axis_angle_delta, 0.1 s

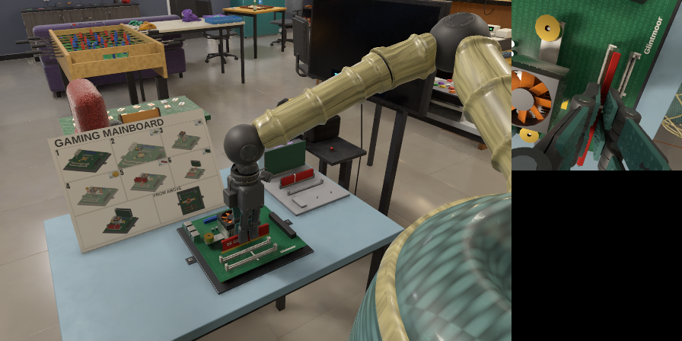R 635 -50 83, 0 1 -100, -100 0 0, 6. Base. Camera 15 281 651, 75 -44 -49, -51 -86 -1

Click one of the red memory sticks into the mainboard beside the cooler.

position: 0.0 0.1 -0.1; gripper: 0.0
base: 0.0 0.0 0.0
